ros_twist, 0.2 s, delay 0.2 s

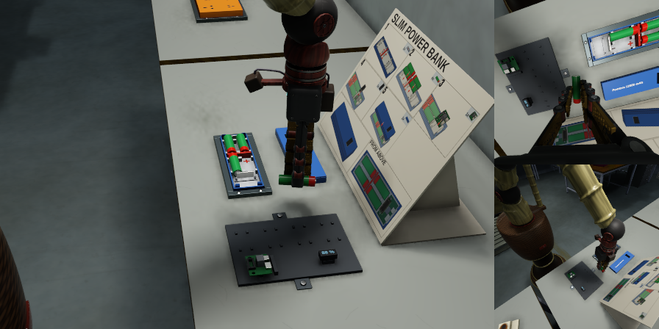R 661 135 76, -1 1 -100, 34 94 1, 17. Camera 328 -716 683, 23 81 -55, 96 -27 0

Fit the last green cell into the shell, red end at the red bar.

twist: {linear: {x: -0.027, y: 0.081, z: 0.000}, angular: {x: -0.05, y: 0.04, z: 1.75}}
gripper: {position: 0.009}
